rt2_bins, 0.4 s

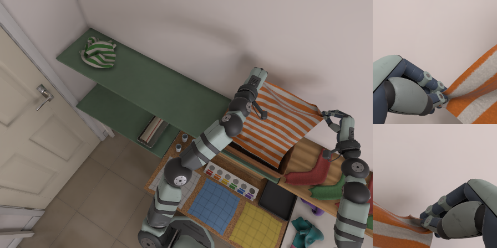R 711 -113 787, 55 67 -50, 67 -1 74, 0, tips 13 37 104, 18 42 105, 3 39 105, -10 38 102. L 719 153 803, 73 1 -68, -68 -1 -73, 0, tips 12 -39 103, 19 -42 105, 3 -37 104, -11 -38 102. Base. Camera 138 175 1431, 39 16 -91, 50 -86 6

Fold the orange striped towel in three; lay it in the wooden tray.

0 138 128 108 128 142 128 255 128 128 128 128 128 128 128 128 128 128 128 128 137 128 109 127 142 128 255 128 128 128 128 128 128 128 128 128 128 128 128 128 128 128
